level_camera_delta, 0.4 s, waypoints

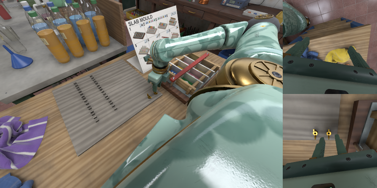R 81 425 353, 2 100 0, 60 -1 80, 29. L -474 297 -424, -1 100 1, -98 -1 -22, 110. Base. Head -48 54. Camera 1309, 0 81 59, 100 0 0

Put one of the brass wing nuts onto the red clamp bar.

R498541498500498501500 L500500500
